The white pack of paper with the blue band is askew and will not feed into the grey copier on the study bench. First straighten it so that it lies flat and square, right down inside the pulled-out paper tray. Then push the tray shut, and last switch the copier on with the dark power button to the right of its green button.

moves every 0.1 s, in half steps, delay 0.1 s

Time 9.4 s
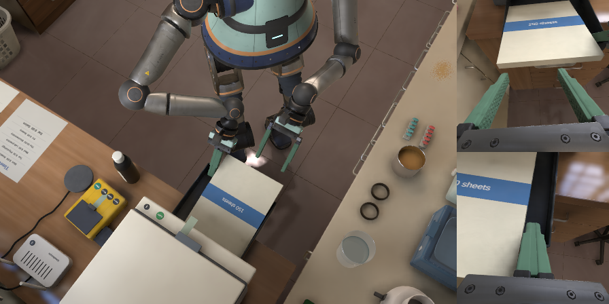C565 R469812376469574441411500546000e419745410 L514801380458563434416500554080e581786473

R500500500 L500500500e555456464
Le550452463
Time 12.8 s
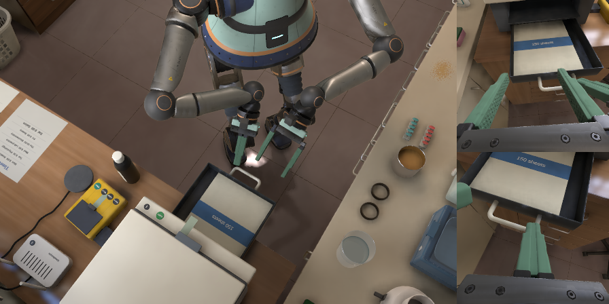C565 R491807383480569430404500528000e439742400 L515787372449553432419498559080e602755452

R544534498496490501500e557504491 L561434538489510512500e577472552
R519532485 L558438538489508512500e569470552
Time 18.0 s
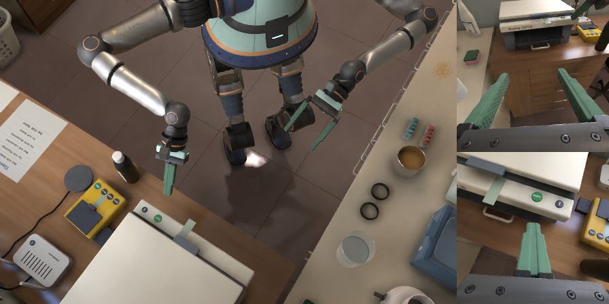C565 R440776348480574436404500530000e397720428 L533768384438539432425496566080e626745469

R439482490
R458490492
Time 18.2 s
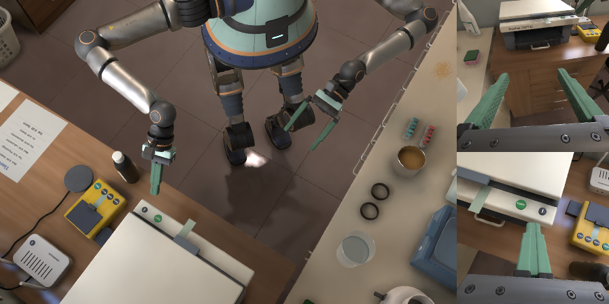C565 R431773346480575437405500531000e394721434 L533768384438539432425496566080e626745469

R478494495
R492498499498500501500
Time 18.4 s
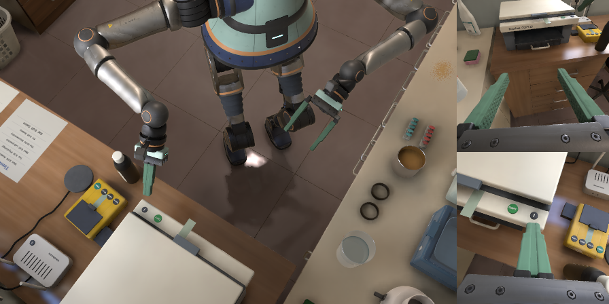C565 R428772346480575437405500530000e392722437 L533768384438539432425496566080e626745469

hold
hold
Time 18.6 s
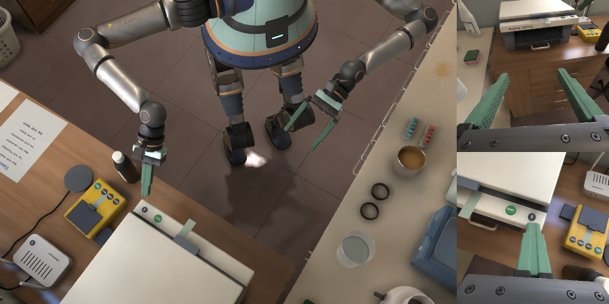C565 R427772346480574436405500530000e392723437 L533768384438539432425496566080e626745469

R495504481
R491510463
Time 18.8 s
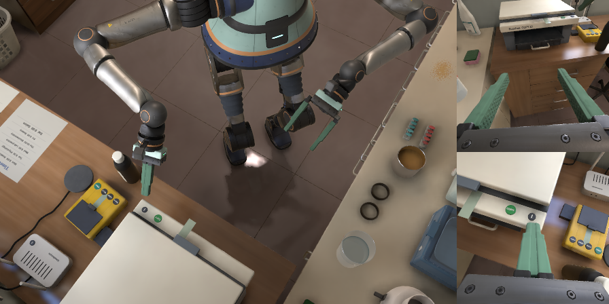C565 R427772345480574436405500530000e392723438 L533768384438539432425496566080e626745469

R490516459
R490518465
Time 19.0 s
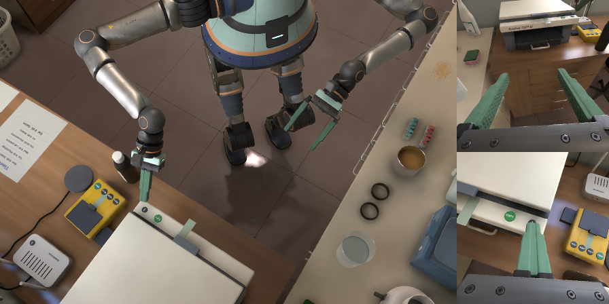C565 R426773341480574436405500530000e393722435 L533768384438539432425496566080e626745469

R493520478
R496520488
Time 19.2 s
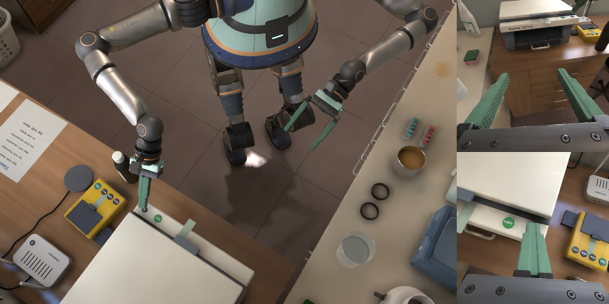C565 R425775337480574436405500530000e394721433 L533768384438539432425496566080e626745469

R498522494
R500522497
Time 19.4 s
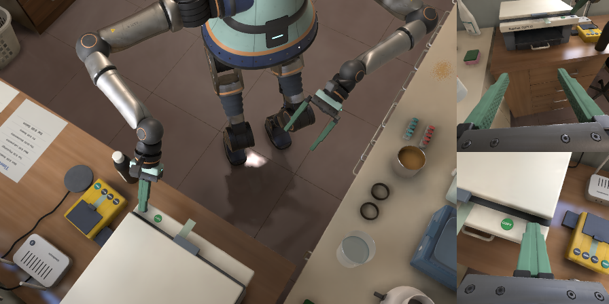C565 R425778336480574436405500530000e395721432 L533768384438539432425496566080e626745469

R500522500
R500520500
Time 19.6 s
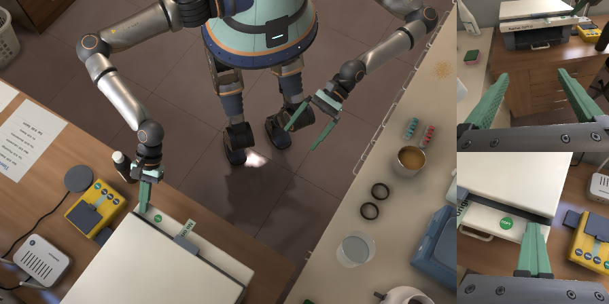C565 R425780336480574436405500530000e395721431 L533768384438539432425496566080e626745469

R500520500
hold
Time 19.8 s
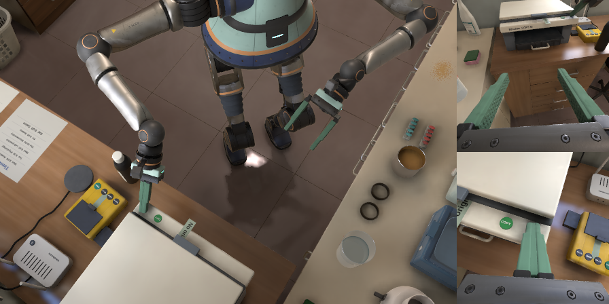C565 R425780336479573435405500530000e395721431 L533768384438539432425496566080e626745469

hold
hold
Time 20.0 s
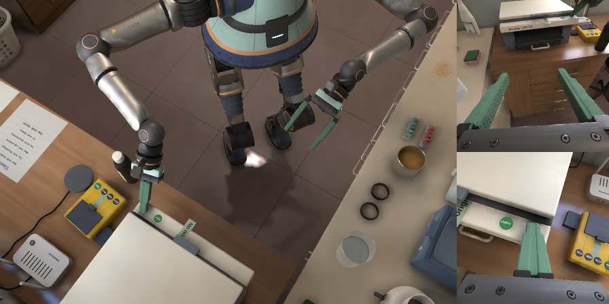C565 R425780336479573435405500530000e395721431 L533768384438539432425496566080e626745469

R500500500
R500478503504500499540
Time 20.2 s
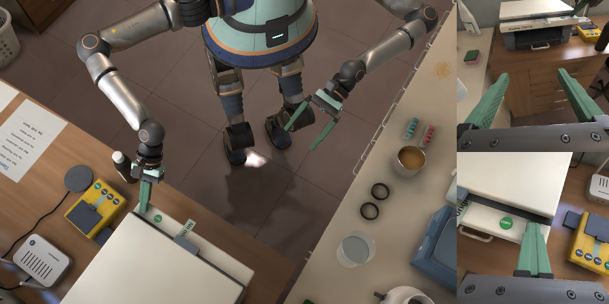C565 R425780336479573435405500530000e395721431 L533768384438539432425496566080e626745469

R503454510502500499540
R509440521500500500540
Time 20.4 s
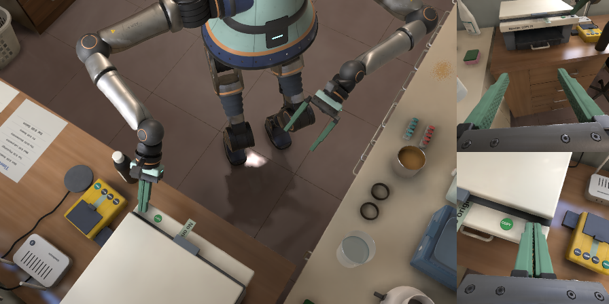C565 R425777336479574436405500530006e395721431 L533769384438539432425496566080e626745469

R515440534500500500540
R516444546502500499540
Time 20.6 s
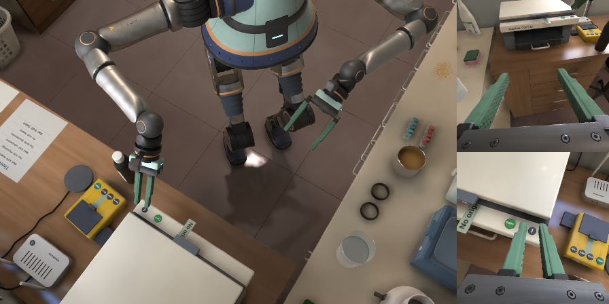C565 R426770339479574436405500530024e394721433 L533768384438539432425496566080e626745469

R517446550502500499540
R519450549500500500540
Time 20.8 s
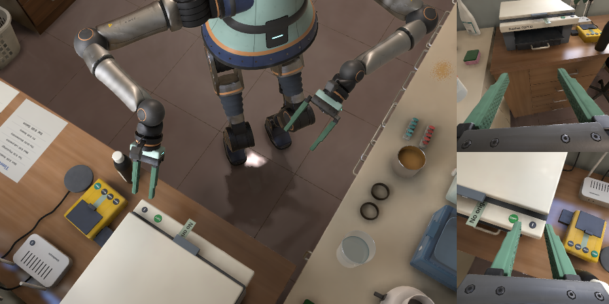C565 R428764345480574436405500530042e393722436 L533768384438539432425496566080e626745469

R515460539500500500534
R511470530
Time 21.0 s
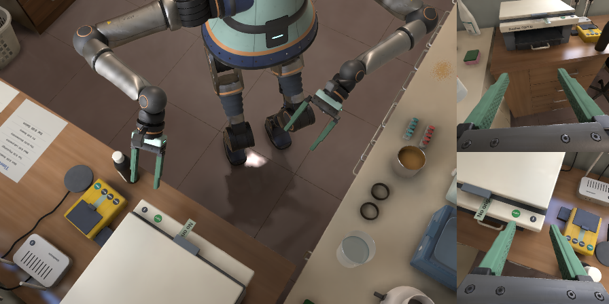C565 R430759350480574436405500530060e392722438 L533768384438539432425496566080e626745469

R505484516
hold
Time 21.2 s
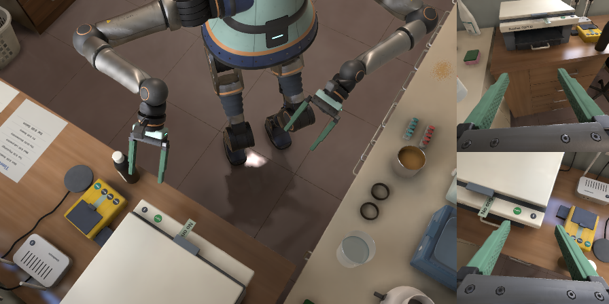C565 R431756353480574436405500530078e391722439 L533768384438539432425496566080e626745469

hold
hold
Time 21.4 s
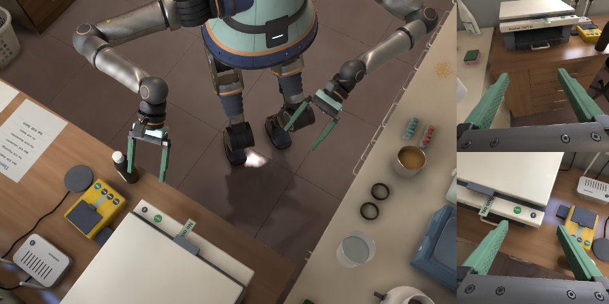C565 R431756353480574436405500531080e391722439 L533768384438539432425496566080e626745469

hold
hold
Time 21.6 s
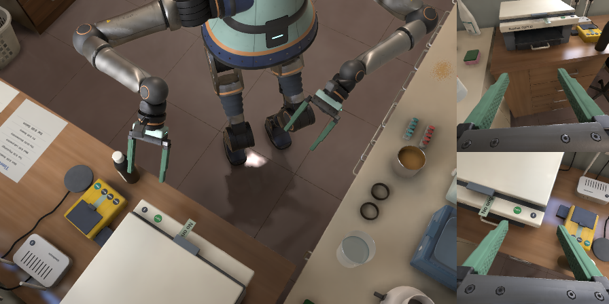C565 R431756353480574436405500531080e391722439 L533768384438539432425496566080e626745469

hold
hold
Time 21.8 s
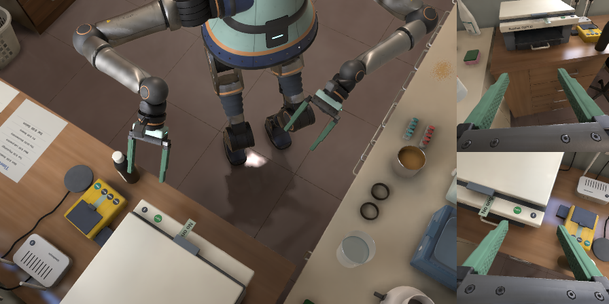C565 R431756353480574436405500531080e391722439 L533768384438539432425496566080e626745469

hold
hold
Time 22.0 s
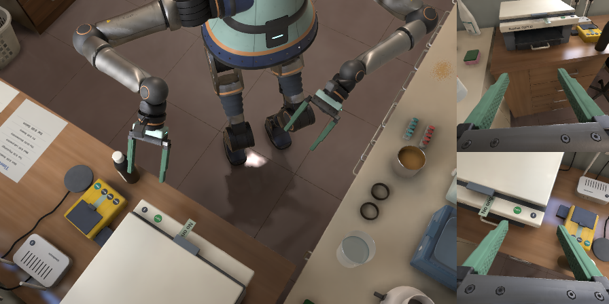C565 R431756353480574436405500531080e391722439 L533768384438539432425496566080e626745469

hold
hold
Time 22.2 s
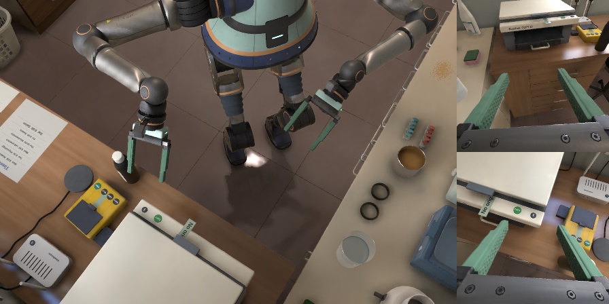C565 R431756353480574436405500531080e391722439 L533768384438539432425496566080e626745469

hold
hold
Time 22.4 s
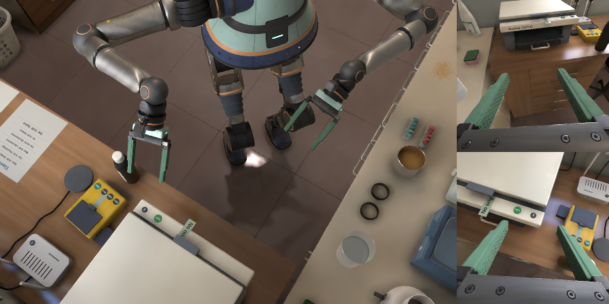C565 R431756353480574436405500531080e391722439 L533768384438539432425496566080e626745469

hold
hold
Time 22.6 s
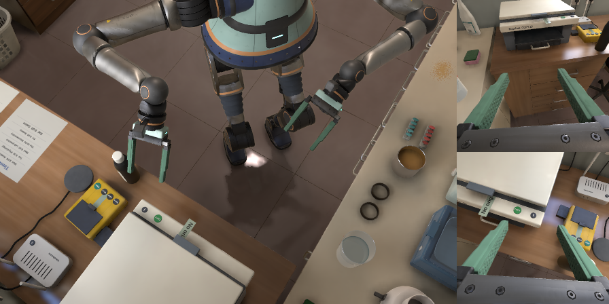C565 R431756353480574436405500531080e391722439 L533768384438539432425496566080e626745469

hold
hold
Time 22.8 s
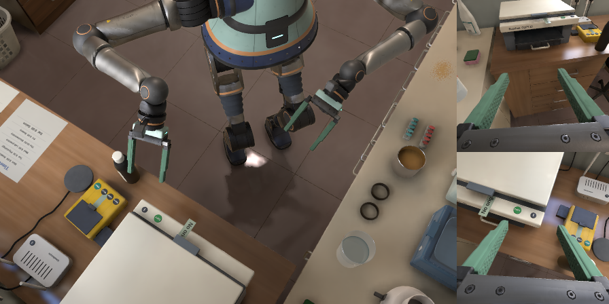C565 R431756353480574436405500531080e391722439 L533768384438539432425496566080e626745469

done
